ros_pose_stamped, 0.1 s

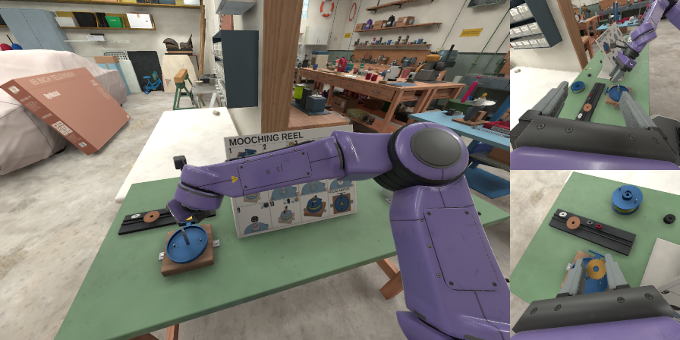R 481 81 136, 52 33 -79, 54 -84 0, 37. L 433 343 317, 43 -84 -32, -88 -31 -36, 94. Base. Camera 135 -21 495, 79 -20 -58, -25 -97 0
right_pose: {position: {x: 0.4811, y: 0.0805, z: 0.1360}, orientation: {x: -0.906, y: -0.269, z: -0.313, w: 0.091}}
right_gripper: {position: 0.0371}
left_pose: {position: {x: 0.4330, y: 0.3433, z: 0.3174}, orientation: {x: 0.598, y: -0.551, z: 0.547, w: 0.200}}
left_gripper: {position: 0.0940}
base: {forward: 0.0000, left: 0.0000, turn_left: 0.000}

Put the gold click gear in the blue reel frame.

right_pose: {position: {x: 0.4467, y: 0.0836, z: 0.1469}, orientation: {x: -0.884, y: -0.335, z: -0.305, w: 0.114}}
right_gripper: {position: 0.0311}
left_pose: {position: {x: 0.4329, y: 0.3432, z: 0.3175}, orientation: {x: 0.598, y: -0.551, z: 0.547, w: 0.199}}
